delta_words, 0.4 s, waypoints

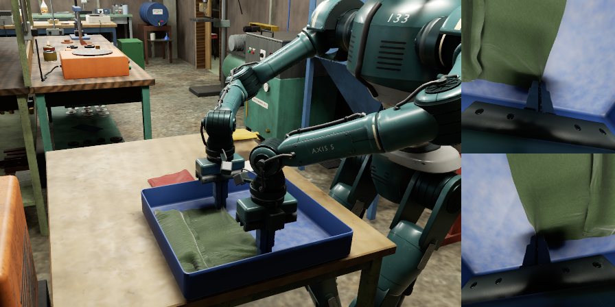R -17 500 919, 1 100 0, -92 1 -40, 2. L 76 498 710, 0 100 -1, 92 1 38, 3. Base. Camera 518, 1 37 93, 100 -2 0

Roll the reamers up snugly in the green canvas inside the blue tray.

R right 15 away 7 tipaway 0 open 1 L right 16 away 6 tipaway 0 open 1 B500499501
